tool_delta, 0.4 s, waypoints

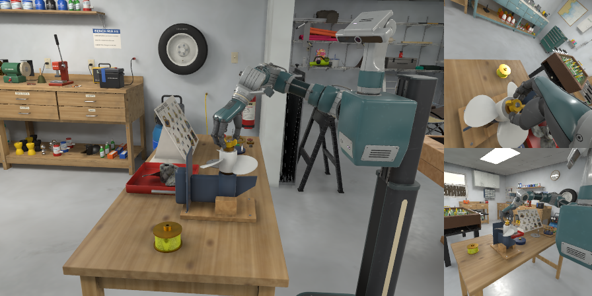R 28 309 1001, 1 100 -1, -80 0 -60, 32, tips 15 23 124, 24 70 125, 6 71 125, -10 40 66, -21 39 59. Camera 557, 1 31 95, 100 -3 0

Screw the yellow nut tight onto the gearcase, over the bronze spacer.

R499499499500500500488t501512498i500495499m500497499r500500499l500501499
